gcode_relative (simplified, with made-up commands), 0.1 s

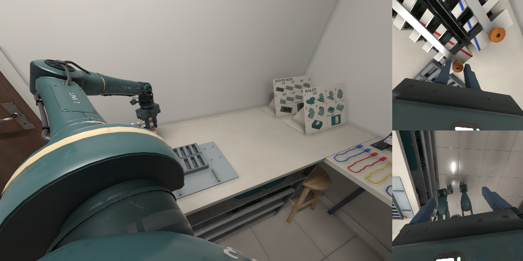R 398 -124 313, 0 0 -100, 0 -100 0, 110. L 234 688 134, 0 0 -100, 95 32 0, 31. Base. Head 54 36. Camera 81 71 539, 48 65 -59, 81 -59 0

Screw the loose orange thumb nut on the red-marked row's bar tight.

T2 G91 G1 X0.0 Y0.0 Z0.0 A0.0 B0.0 C11.6 S31.2
